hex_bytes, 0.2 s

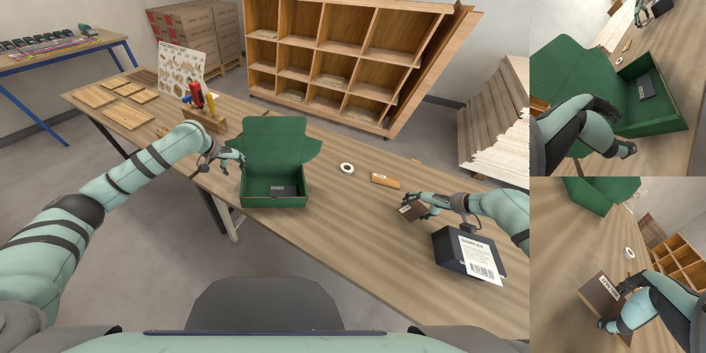R 524 558 291, 0 100 0, -49 0 87, 52, tips 14 11 105, 18 76 107, 3 75 105. L -109 474 407, 0 100 0, -87 0 -50, 44, tips 12 -11 105, 17 -67 105, 4 -68 105. Base. Head 0 49. Camera 610, 0 78 62, 100 0 0

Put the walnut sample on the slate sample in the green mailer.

80E8006E2800800800899800800800800800800800800800800800800800800800761800800800800800800800800800800800800800800
